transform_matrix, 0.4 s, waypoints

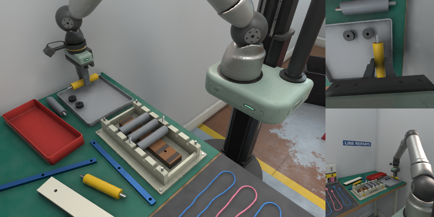R 486 -354 46, 0 0 -100, 2 -100 0, 23. Base. Camera 786 392 539, -52 -57 -64, -73 68 -1
matrix: 1.000 0.017 -0.001 0.486 0.017 -1.000 0.000 -0.354 -0.001 0.000 -1.000 0.046; gripper: 0.023
base: 0.000 0.000 0.000

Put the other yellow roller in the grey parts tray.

matrix: 1.000 0.016 0.001 0.486 0.016 -1.000 0.000 -0.354 0.001 0.000 -1.000 0.025; gripper: 0.000
base: 0.000 0.000 0.001
